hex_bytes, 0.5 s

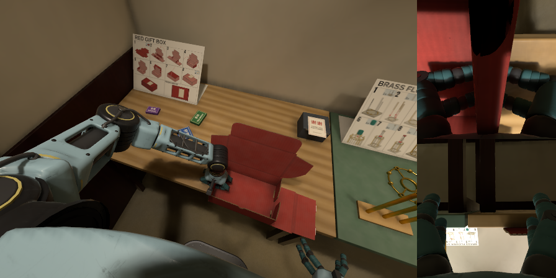R 397 744 37, 30 52 80, -94 0 35, 112, tips 19 -66 131, 19 66 131, -19 66 131, -19 -66 131. L 30 718 282, 0 100 0, -94 0 35, 4, tips 19 10 107, 19 -10 106, -19 -10 106, -19 10 106. Base. Head 20 54. Camera 1474, 0 81 58, 100 0 0

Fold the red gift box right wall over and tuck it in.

7967F8898800800800000800800800800800800800800800800800800800800800800800800FFF800800800800800800800800800800800800800800800800800
